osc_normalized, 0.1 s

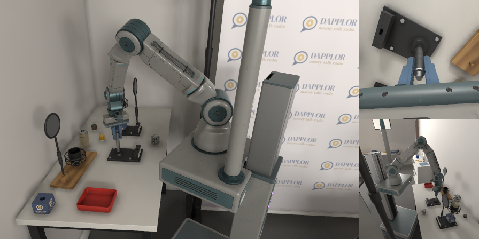R 528 42 113, 0 0 -100, 49 87 0, 17. Base. Camera -245 837 786, 42 -78 -47, -87 -50 4

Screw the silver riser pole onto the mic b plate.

[0.001, 0.003, -0.001, 0.003, 0.003, -0.321, 0.84, 0.000, 0.000, 0.000]
